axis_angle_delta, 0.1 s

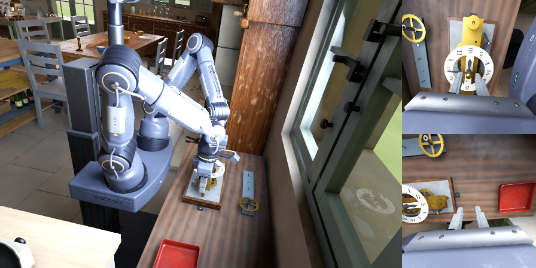R 361 -181 170, 0 0 -100, 1 -100 0, 28. L 360 28 139, 0 0 -100, -100 0 0, 29. Base. Camera 404 -833 750, -10 86 -50, 98 18 12

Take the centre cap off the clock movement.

right position: 0.0 0.0 0.0
left position: 0.0 0.0 -0.7; rotation: -0.04 -0.86 -0.50 0.1
base: 0.0 0.0 0.0
